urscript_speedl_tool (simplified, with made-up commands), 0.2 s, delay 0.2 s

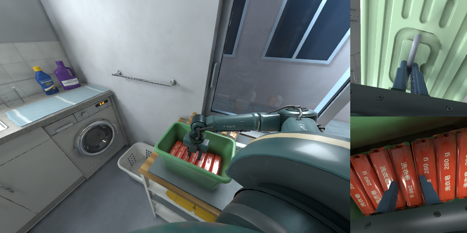R 97 506 366, 1 100 0, 89 -1 -45, 42. L -602 309 -103, -20 97 14, 79 24 -56, 9. Base. Camera 609, 0 58 81, 100 0 0

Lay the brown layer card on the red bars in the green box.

right: speedl(in_tool([0.033, 0.056, -0.116, 0.00, 0.00, 0.00]), a=5)
right: rq_move(159)
left: speedl(in_tool([0.000, 0.000, 0.000, 0.00, 0.00, 0.00]), a=5)
left: rq_move(255)
set_base([0.000, 0.000, 0.00])
